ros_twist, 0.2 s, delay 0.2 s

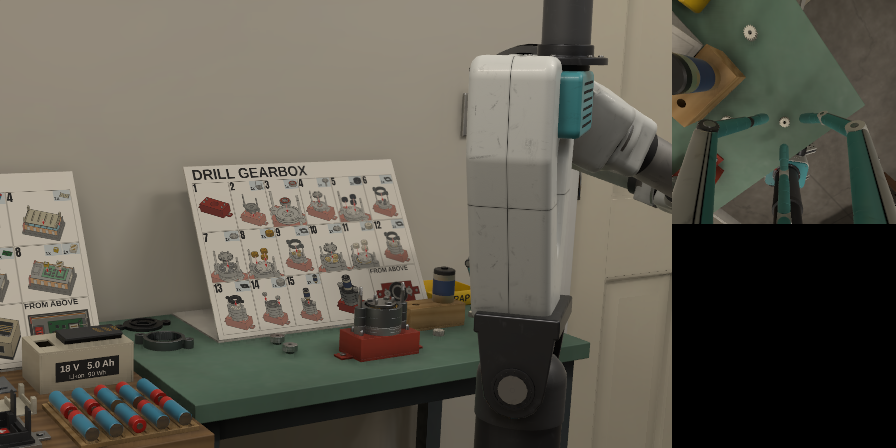R 109 -566 43, 0 0 -100, -93 36 0, 54, tips 0 -33 200, 29 17 200, -29 17 200. Base. Camera -153 1188 500, 30 -94 -18, -95 -31 4

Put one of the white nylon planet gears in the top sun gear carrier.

twist: {linear: {x: -0.002, y: 0.001, z: -0.062}, angular: {x: 0.01, y: 0.00, z: 0.04}}
gripper: {position: 0.036}
thumb: {thumb_x: 0.000, thumb_y: 0.047, thumb_z: 0.000}
index: {index_x: -0.039, index_y: -0.021, index_z: 0.000}
middle: {middle_x: 0.041, middle_y: -0.023, middle_z: 0.000}
cmd_vel: {linear: {x: 0.000, y: 0.000}, angular: {z: 0.00}}
